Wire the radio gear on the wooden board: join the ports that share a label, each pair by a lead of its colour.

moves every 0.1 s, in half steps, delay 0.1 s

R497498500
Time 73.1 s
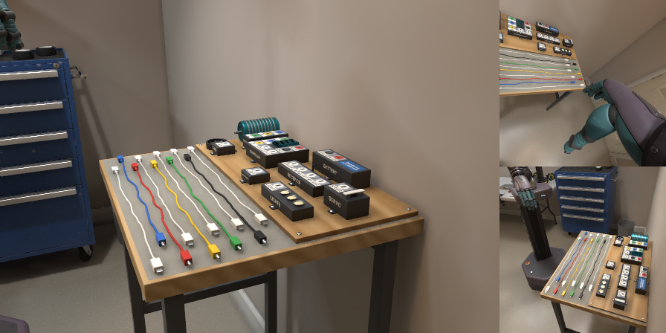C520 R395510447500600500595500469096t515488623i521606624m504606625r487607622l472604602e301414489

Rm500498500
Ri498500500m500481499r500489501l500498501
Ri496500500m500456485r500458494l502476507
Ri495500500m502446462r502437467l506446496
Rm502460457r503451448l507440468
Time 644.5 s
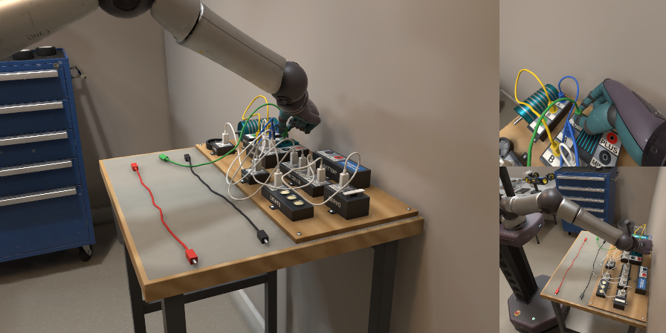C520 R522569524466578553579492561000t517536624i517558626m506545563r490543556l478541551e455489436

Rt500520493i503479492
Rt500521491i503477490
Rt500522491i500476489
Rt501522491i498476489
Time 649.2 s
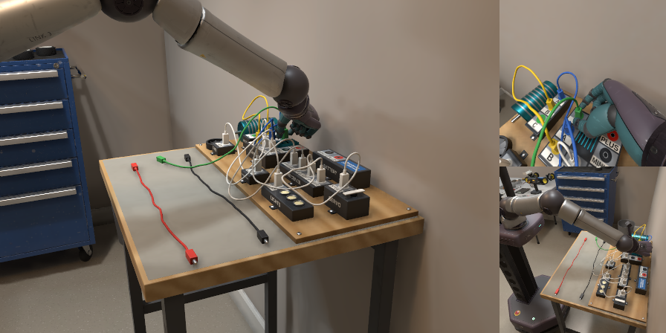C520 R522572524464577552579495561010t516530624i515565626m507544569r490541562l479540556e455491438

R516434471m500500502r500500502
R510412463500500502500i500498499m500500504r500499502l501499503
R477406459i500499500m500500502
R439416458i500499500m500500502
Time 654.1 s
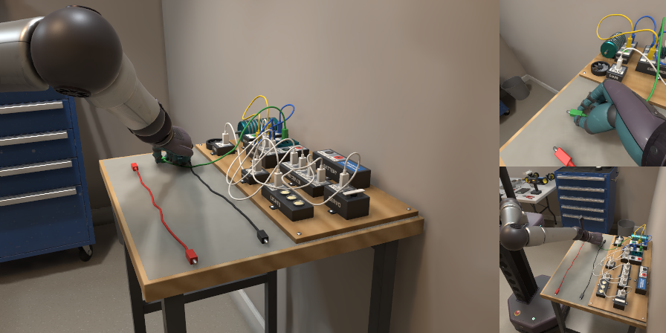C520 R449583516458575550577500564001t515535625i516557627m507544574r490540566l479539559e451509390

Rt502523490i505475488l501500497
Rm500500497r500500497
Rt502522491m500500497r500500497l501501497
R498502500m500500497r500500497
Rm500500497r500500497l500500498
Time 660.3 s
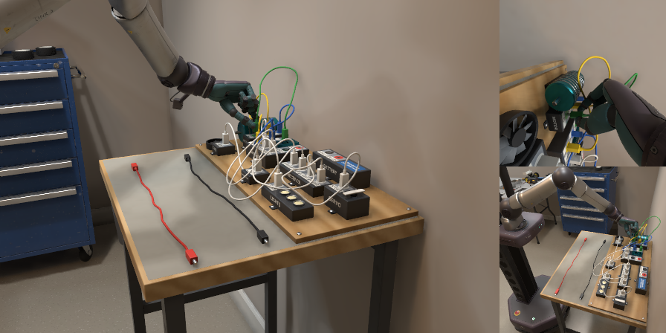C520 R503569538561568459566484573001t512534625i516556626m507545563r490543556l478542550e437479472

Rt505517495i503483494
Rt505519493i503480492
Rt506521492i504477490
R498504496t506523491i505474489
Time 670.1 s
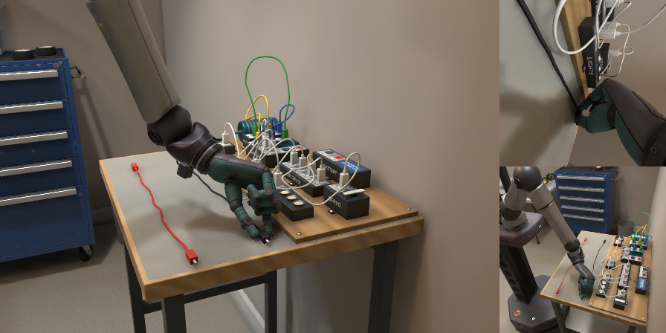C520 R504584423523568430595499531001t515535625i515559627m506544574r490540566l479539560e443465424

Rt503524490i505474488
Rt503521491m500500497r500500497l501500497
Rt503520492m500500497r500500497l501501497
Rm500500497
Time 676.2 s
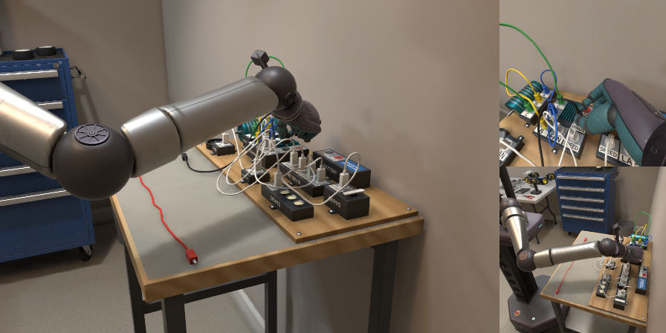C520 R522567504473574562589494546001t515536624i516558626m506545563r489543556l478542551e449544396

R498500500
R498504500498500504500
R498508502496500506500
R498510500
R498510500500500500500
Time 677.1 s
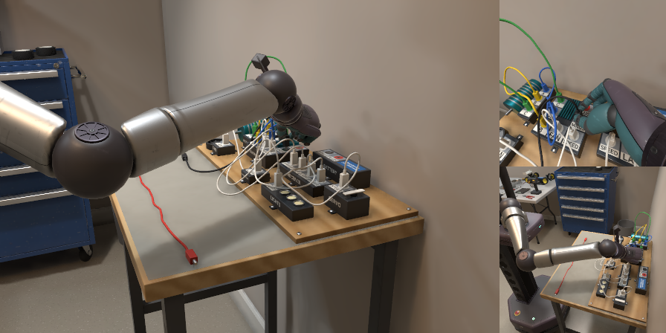C520 R521569504473574562589495546000t517536624i516558626m506545563r489543556l478542551e450544396

Rt500519493i504479491
Rt500521492i504477490
Rt501523491i505476489
hold
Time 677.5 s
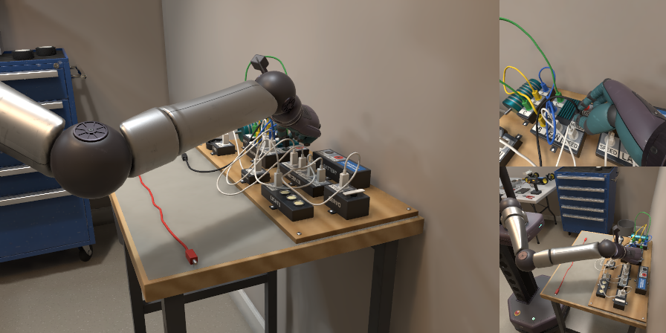C520 R521569504473574562589494546000t517536624i518557626m506545563r489543556l478542551e449543395

R498506500500500500500t501525489i504474487
R496510498504502498500t502528488i506472487e496506492
R494512496506502496500i506472486e493506486
R492516496507494492500e493506486
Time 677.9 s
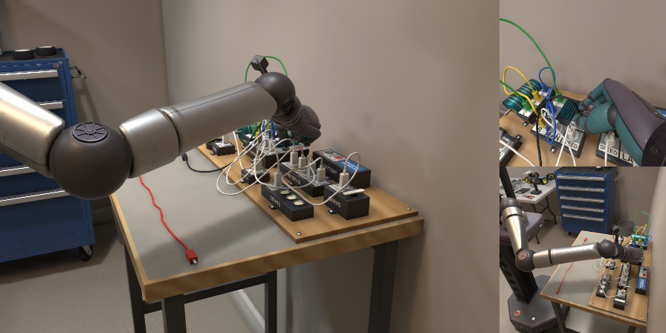C520 R522569504474573563589493545000t517537624i516557626m506545563r489543556l478542551e449544395

R492518498505490490500t501527488i506471486e496504492
R494520500504500492500e495496486
R494522500500512496500
R494522500500510500500
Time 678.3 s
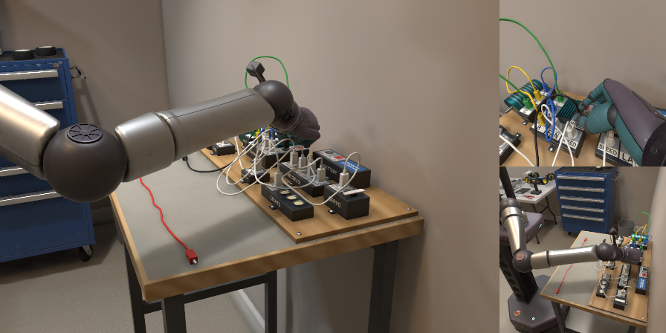C520 R521570503477572565588487546000t517537624i516557626m506545563r489543556l478542551e448543393

R494522502498500500500
R496522502
hold
hold
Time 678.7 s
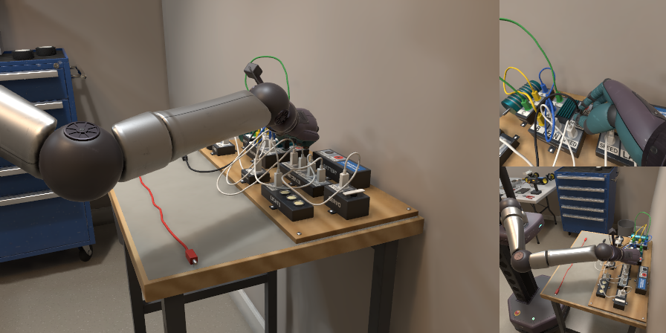C520 R521570503478572566589486544000t518537624i516558626m506545563r489543556l478542551e448543391

hold
R494518502496498504500
R498510502493498512500
R502500502489500521500t500520492i504477490
R502500502489500521500t500507498i501492498
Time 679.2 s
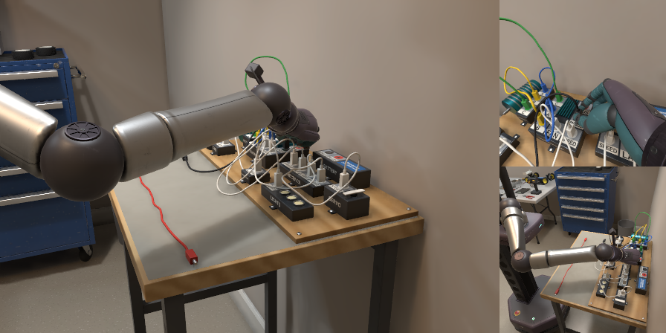C520 R521570503477572565589488545000t518538624i516558626m506545563r489543556l478542551e448542392

Rt500499500i499501500
R496500500t500497500i499503500
Rt500495499i499504499
R496498500t498493500i499505499m500498503r500498504l501498503
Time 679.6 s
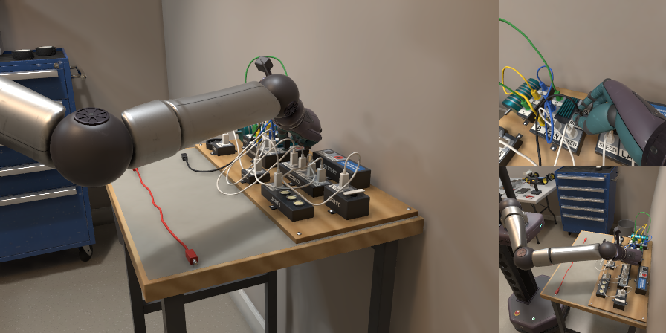C520 R522570503470572562589498545003t519535624i516560627m506545563r489543556l478542551e450539394

Rt497496500m500499503r500499504l500499503
Ri500502500m500499507r500498507l500499504
R498496500498500498500m500500505r500500504
R498490500490502495500i500499500r500500503l501498504
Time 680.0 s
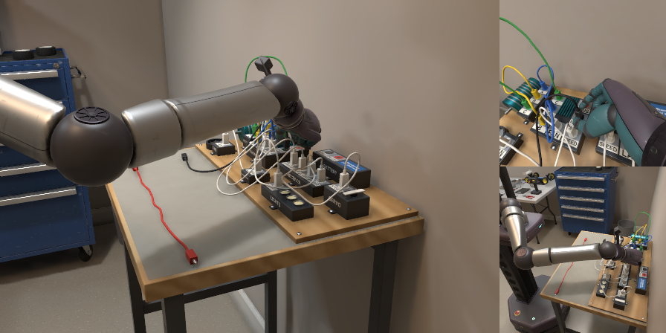C520 R521570503470573562589498545009t516530624i515565626m506544567r490541560l478541554e450539394

R496482502479502491500m500500502r500500502
R496476504471500488500m500500502r500500502l501499503
R496474504467500486500m500500502r500500502
R496472504467500486500m500500502
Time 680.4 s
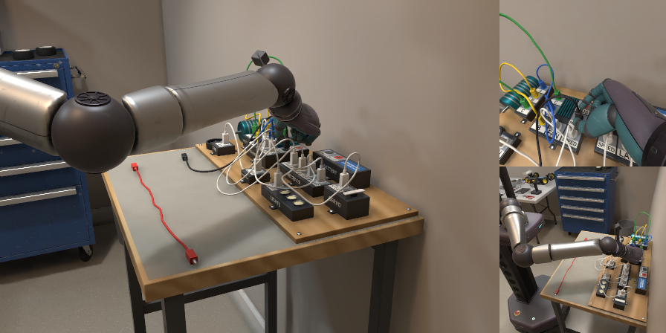C520 R521568503474580554589499545009t516530624i515564626m507543571r490541565l479539559e453529395

R496474504469500486500m500500502r500499501
R496480502477500489500m500500502
R498488502
hold
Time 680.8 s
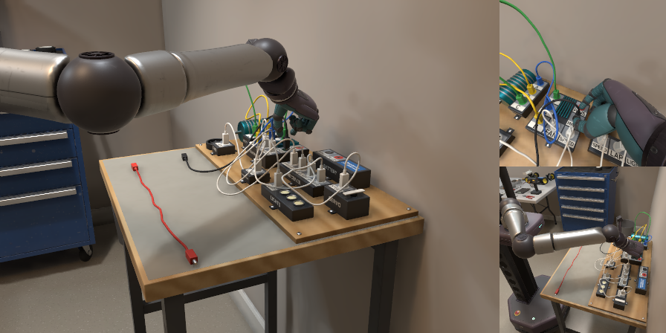C520 R521565503480589540589500545009t516530624i515564626m507543574r490540566l479539559e455520397

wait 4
R496500500
hold
hold
R498500498
hold
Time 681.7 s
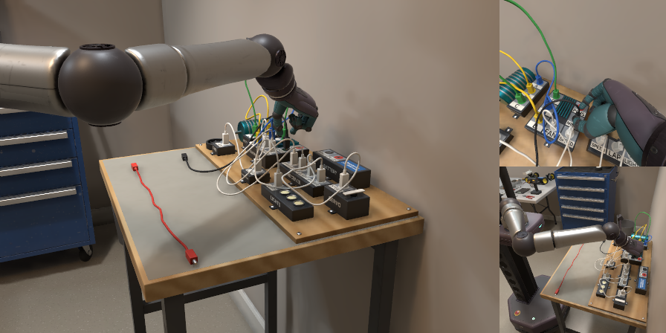C520 R521565503480590539589500545009t516530624i515564626m507543574r490540566l479539559e455520397

hold
R500504502t499501500i500496499
R500508506t500507499i501491498m500500498r500500498l500500499
Rt500502500i501496499m499500500r501500500l501500500
R498504504t500499501i500503501r500500501l500500501
Rr500500501
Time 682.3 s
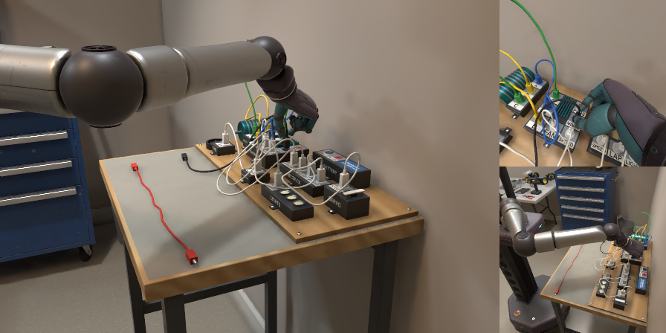C520 R521566504480590539589500545002t515534623i516558624m506543573r490540565l479539559e455520398

Rt500503501i500498501m500500501
Rt500505500
Rt500506500i500494500
Rt499506500i500494500
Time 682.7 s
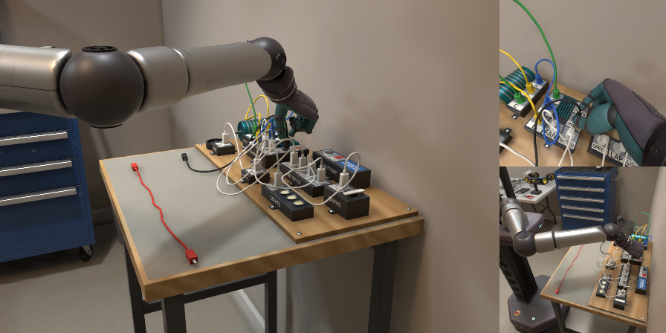C520 R521566504480590539589500545001t515535625i516558626m506543574r490540566l478539560e455520398

Rt500505500i501494500
Rt500502499i500497499
Rt501512496i502487496m500500498r500500499l501500499
Rt501514496i502486496m500500497r500500497l501500497
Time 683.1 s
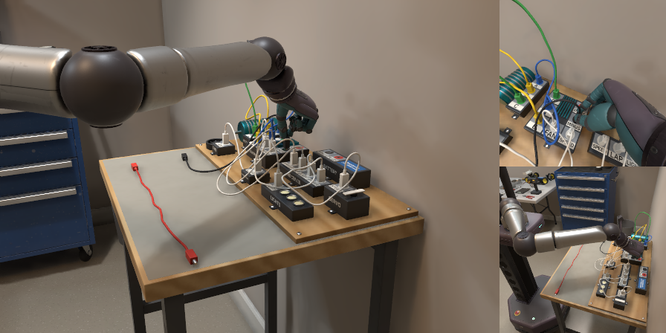C520 R521566504480590539589500545000t515538625i516555627m506543574r490540566l478539560e455520398

Rt501515495i502487495m500500497
R496504500t501516495i502487495m500500497r500500497l500500497
R494506500502500498500t501516494i503484494m500500497r500500497l500500497
Rm500500497r500500497
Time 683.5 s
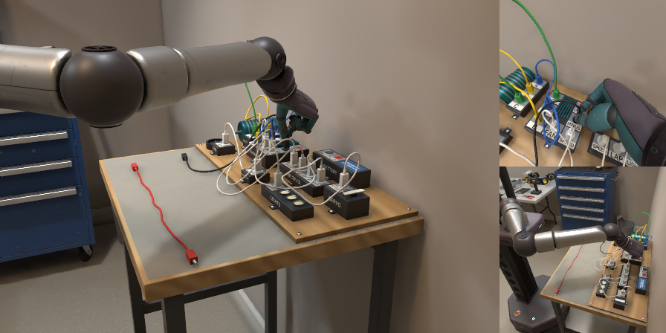C520 R521566504480590539589500545000t515539625i516554626m506543571r490540563l479539557e455520398

Rt501518494i503482493m500500497r500500497l501501498
Rt501519493i503480492m500500497r500501497l501501498
Rt501520493m500500497
R498506498t502521492i504478491m500501498l500501499
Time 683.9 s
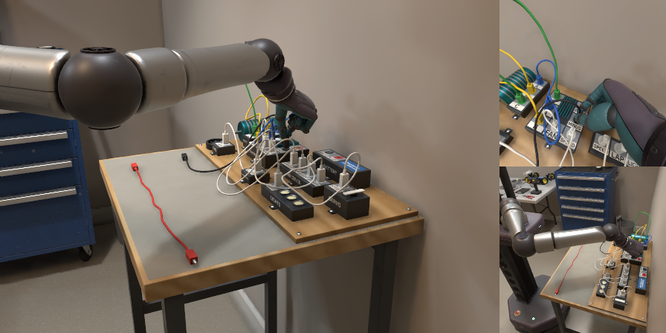C520 R521566504481590540589498545000t515539625i516554626m506543567r490540559l479540554e455521397

Rt502522491i504477490r499501499
R496508498500500498500t502523490i504476489
R494512496500500496500t502524490i504475489r500501499
R494516496502496494500t502525489i504474488
R494522496502490494500t502526489i504473487r500501499
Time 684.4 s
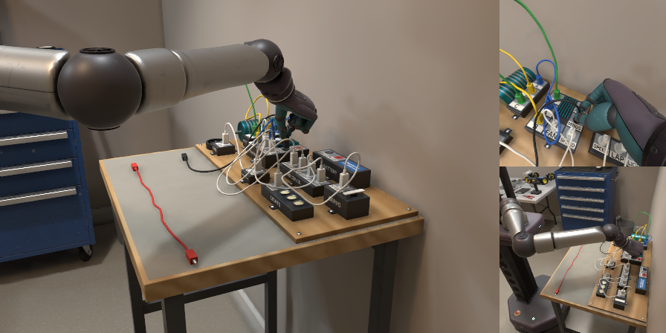C520 R521566504482590541589497545000t516540625i518554626m506544565r490541558l479541553e454521397

R494524496502490496500t503527488i505472486m500500499l500500499
R494526496500500496500t503528487i506471486
R494526496500508498500t503529487i506470485l500501499
R494526498t503530486i506469484m500501499r500501499
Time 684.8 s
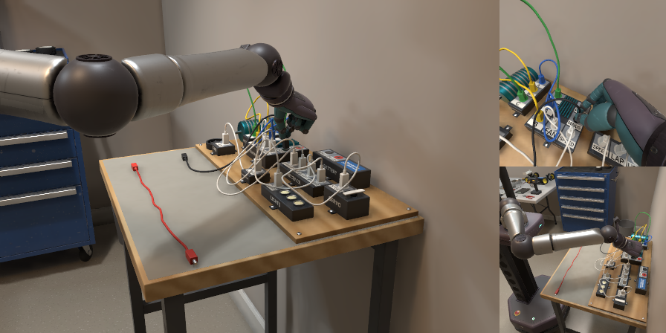C520 R521566504484589542588493548000t515540625i516554626m506544564r490542557l478541552e454523395

hold
R494520498
hold
hold
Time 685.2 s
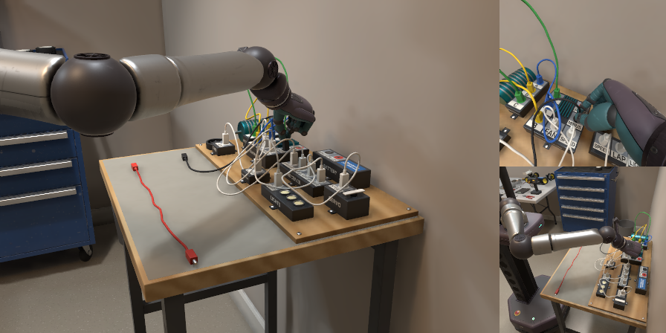C520 R521567504486589543589492545000t515540625i517554626m506545563r490543556l478542551e453522394

R498520498
R500518500
R498514498
R496508498498500500500i506470484
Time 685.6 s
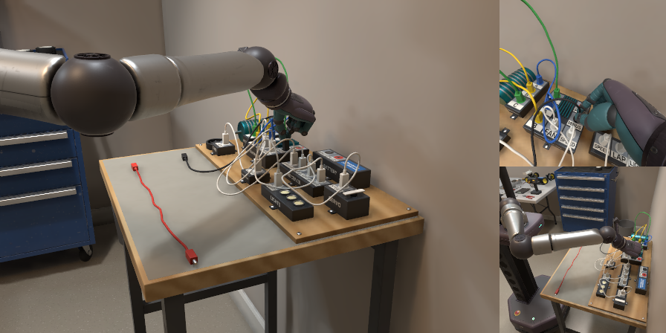C520 R521567504486589543589492545000t515540625i517554626m506545563r490543556l478542551e454522395

R496504496500500500500t502521491i504478490m500499502r500499502l501499501
R496502496t501505497i501495497m500499506r500496504l501498505
R496498496t500493500i499507499m500499506r500498508l500499505
R498492496t500491500i499508499m500499508l500499503
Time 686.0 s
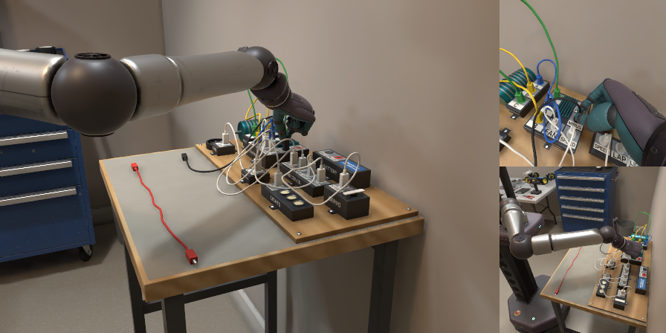C520 R520567504486589543589492545000t515540624i516556626m506544567r490540560l479540554e453522394

R503478486t500490500i499508499r500500504l500500502
R508460473t500495500i499505500r500500502l500500502
R503434458496500498500t500499500i500501500m500500501r500500502l500500502
R493418444492502496500l501499502
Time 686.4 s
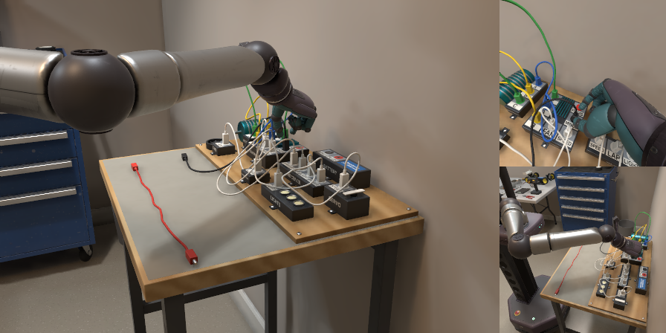C520 R521564501486589543589492545008t515530624i515563625m506544574r490540565l478540558e453521393

R466420428481502491500l500500501
R438440412473504488500l500499501e460422430
R420464401465504486500
R414480397461504484500
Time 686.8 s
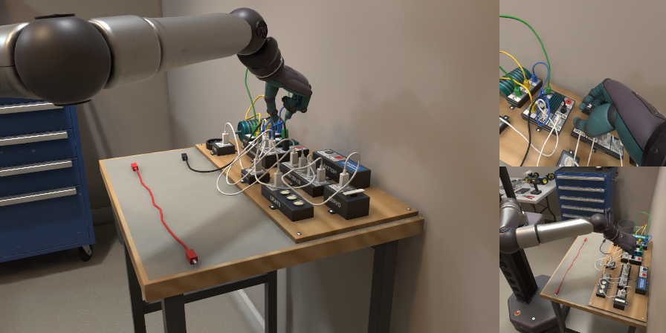C520 R516552489491594534589492544007t515531624i516563625m506544574r490540566l478539559e449510385

R416492399457504483500
R418498401455504483500e443416453
R422504403453504483500e443422459
R426508404453504483500e446428467
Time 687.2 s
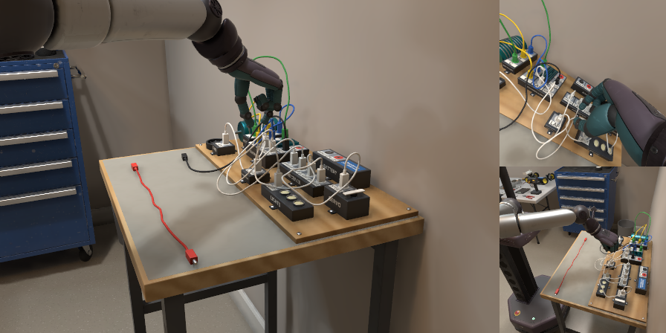C520 R503551472502599511590494543007t515531624i516563625m506544574r490540566l478539560e439496374

R432512404453504483500e448432475
R436516404455504483500e451438481
R440520403455504483500e453444485
R444522403455502483500e457450491
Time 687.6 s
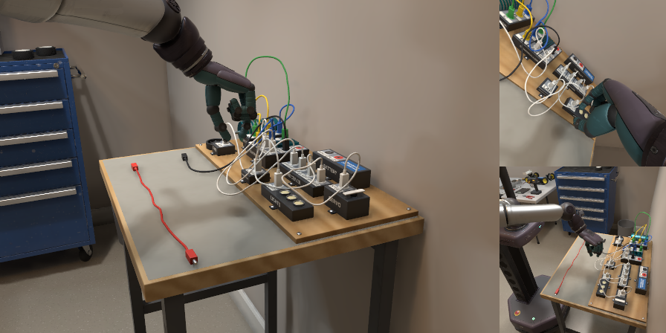C520 R491553453513598482591496542007t515531624i516563625m506544574r490540566l478539560e429483368

R446528401453502483500e461456492
R448532397453502483500e466462494
R449538393453504483500e472470494
R451544389455504483500e475482491
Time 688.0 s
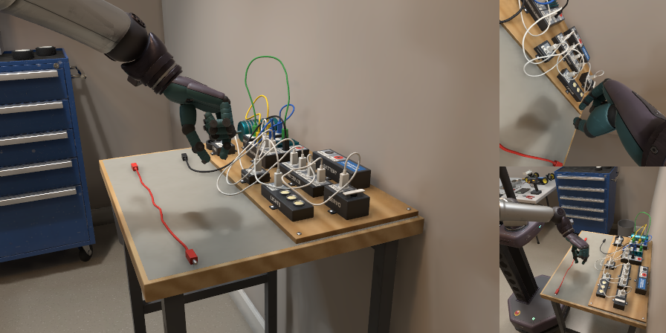C520 R484558438520590461591498542007t515531624i516563625m506544574r490540566l478539560e424478367

R455554387457502483500e483496489
R459562390459502484500e495514486
R466568406465500488500e507530486
R477568425473500490500e515542485
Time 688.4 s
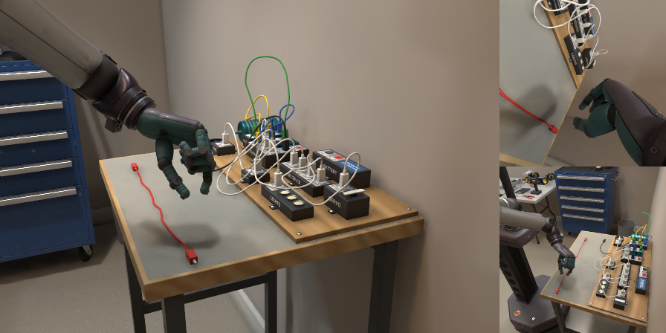C520 R478566419527575440591499541007t515531624i516563625m506544574r490540566l478539560e420476365

R487560449484500493500e517544489
R494550466e513538491
R497532482e510526495
Re504514498
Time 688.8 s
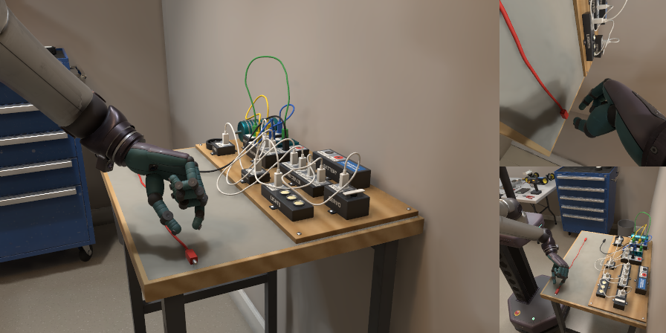C520 R476575410530568434591500541007t515531624i516563625m506544574r490540566l478539560e422483363

hold
hold
hold
R504514496
R507528490498500500500
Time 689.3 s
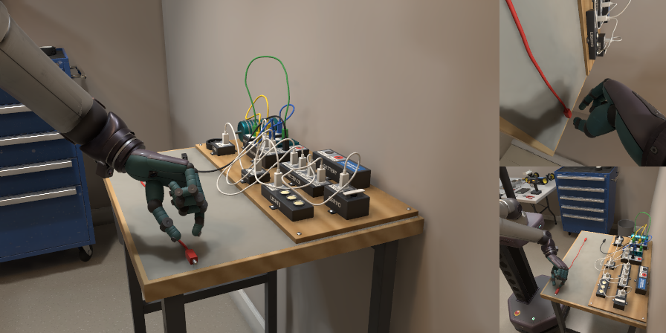C520 R476577410530568433591500541007t515531624i516563625m506544574r490540566l478539560e423484362

R505536490
R502534494e512532493
R500526498
R498520500
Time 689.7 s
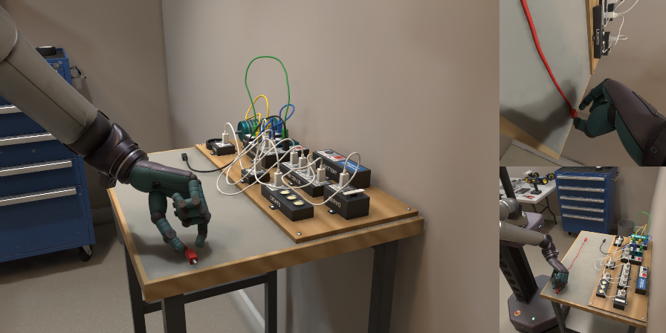C520 R477581408530568433591500541007t515531624i516563625m506544574r490540566l478539560e425488362

R500512500
hold
hold
Rt500504500i500497500
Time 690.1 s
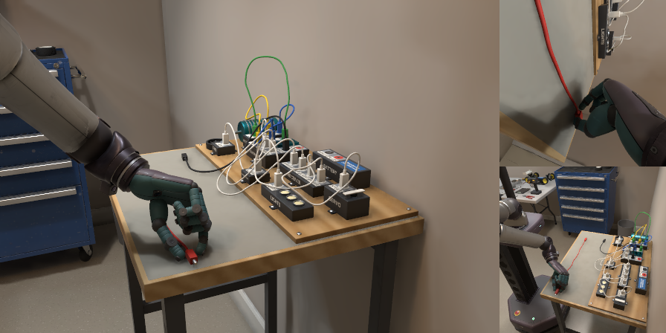C520 R477584408530568433591500541007t515531624i516562625m506544574r490540566l478539560e426491362

hold
Rt500505500
Rt500504500i500496500
Rt500504500
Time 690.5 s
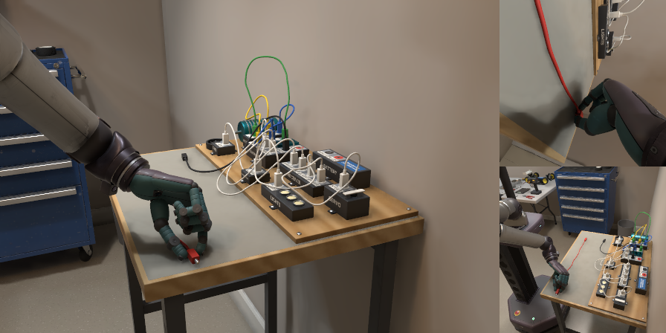C520 R477584408530568433591500541003t515535624i515561625m506544574r490540566l478539560e426491362

Rt501500500i501495500
Rt501505498i501495498r500500499
Rt501513495i502487495m500500497r500500497l501501498
Rt502521492i504479491
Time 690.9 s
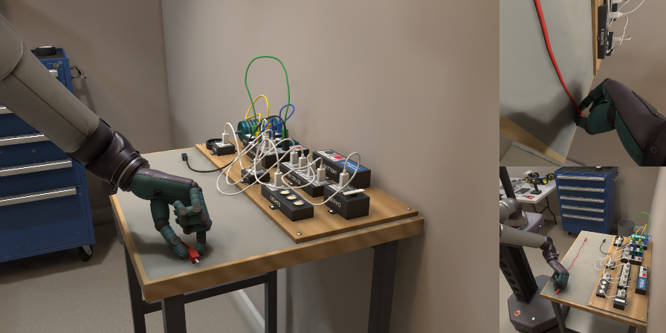C520 R477584408530568433591500541000t515536624i516560626m506544574r490540566l478539559e426491362

Rt502521492i504478491m500500497r500500497l501501497
Rm500500497r500500497
Rm500500497r500500497l500500498
Rt503519492m500500497r500500497l500500498
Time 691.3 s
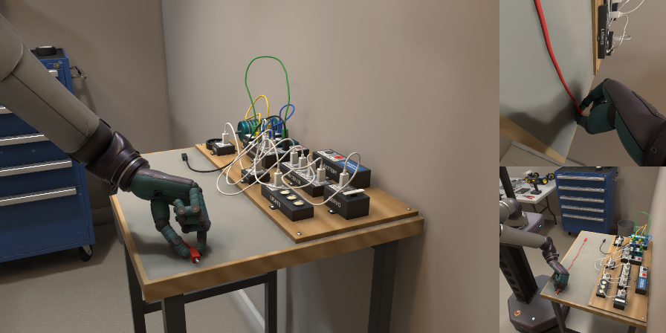C520 R477584408530568433591500541000t515539624i516560625m506544570r490540562l479540556e426491362

Rm500500497r500500497l500500498
hold
Rm500500497r500501497l500501498
hold
R496494500m500500497l500501498
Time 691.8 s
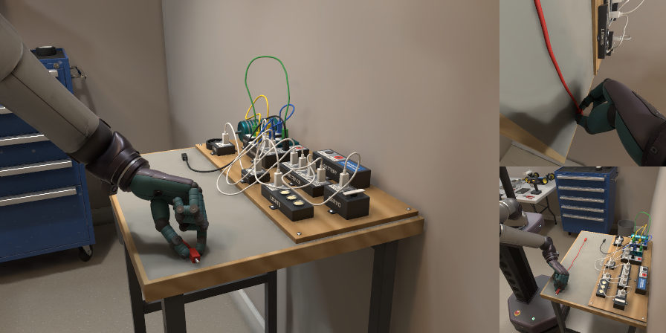C520 R477584408530568433591500541000t515539623i516560625m506544566r490541558l479541553e426491362

R498480504m500501498r499501499
R501456516506500504500
R506432536512500505500t502512496i503484494m500501499r500501499l500501499e476444505
R512418559521500509500t501507498i501489497r500501499e475438510
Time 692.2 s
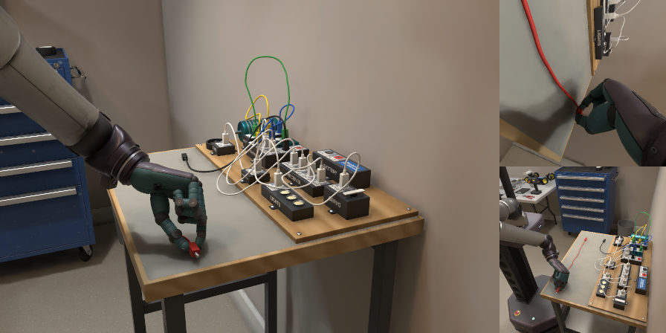C520 R477580409529569434591500541000t515539624i516560625m506545563r490542557l478541551e425488362

R517416587529498512500r500502499e483444517
R521422607537498516500e493454520
R523430619541498520500i502490496e505472522
R526440623543500521500e515490519
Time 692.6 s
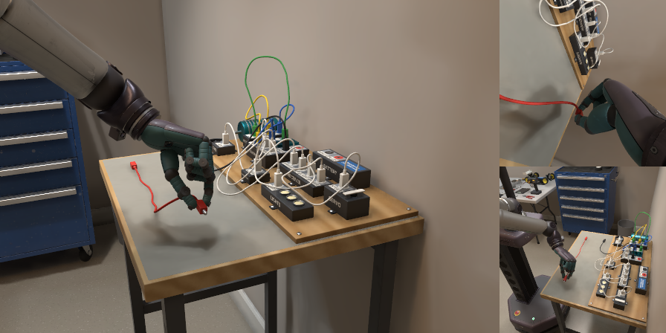C520 R480568423524581446591500541000t515537624i516559626m506545563r490543555l478542551e422479365

R526448623545500521500e523506519
R527456619545500521500e531520516
R527460617547498519500
R531464610547498519500
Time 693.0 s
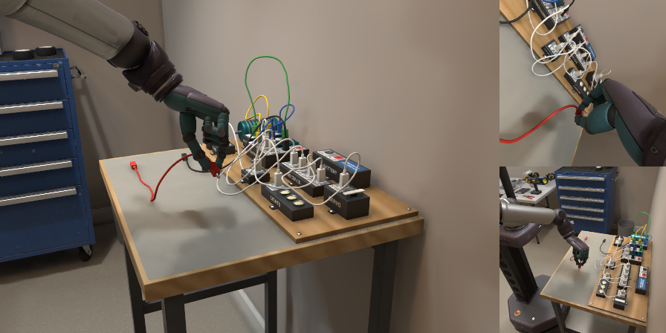C520 R484560444514594468591501541000t515537624i516559625m506545563r490544555l478542551e425479368

R535466608547500519500
R541470606545500521500e545550519
R546472603545500521500e550558523
R552476599545498521500i501491497e552570525
